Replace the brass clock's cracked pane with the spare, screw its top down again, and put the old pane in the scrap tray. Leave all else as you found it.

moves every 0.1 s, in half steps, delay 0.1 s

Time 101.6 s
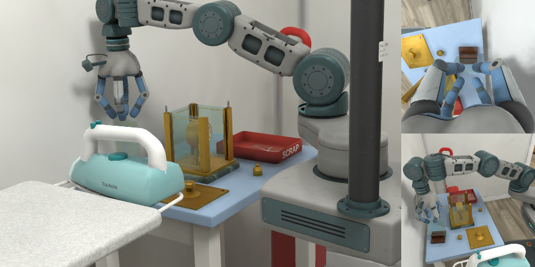C515 R446597666500600500500500600028t500478658i525500657m500525657r475500657e508540633

R500528502t500505500i496500500m500496500r504500500
R500520500t500505500i496500500m500496500r504500500
R500516500t500505500i496500500m500496500r504500500
Rt500505500i496500500m500496500r504500500
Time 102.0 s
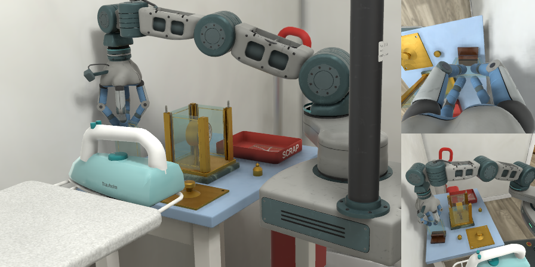C515 R447603667500600500500500600018t500484658i520500657m500521657r480500657e509546634

Rt500505499i496500500m500496500r504500500
Rt500506499i496500500m500496500r504500500
Rt500501500i495500500m500495500r499500500
Ri495500500m500501500r499500500
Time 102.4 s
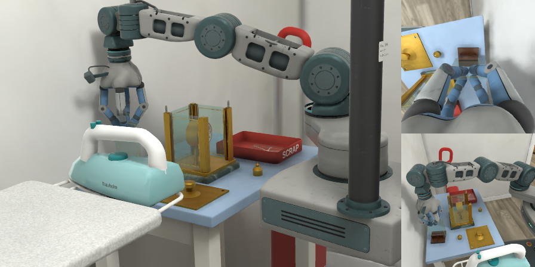C515 R447604667500600500500500600009t500488658i516500657m500517658r483500658e509547634

Ri495500501m500501500
Rt500502499i499500499m500497499r502500499
Rt500507497i493500496m500489496r509500496
Rt500511494i487500491m500483491r516500492
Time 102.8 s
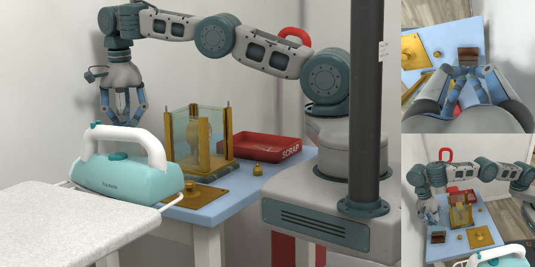C515 R447604667500600500500500600009t500488658i513500658m500516658r482500657e509547634

R500500500t500513493i483500490m500481490r518500491
hold
Rr515500492
R500496500
R500484500
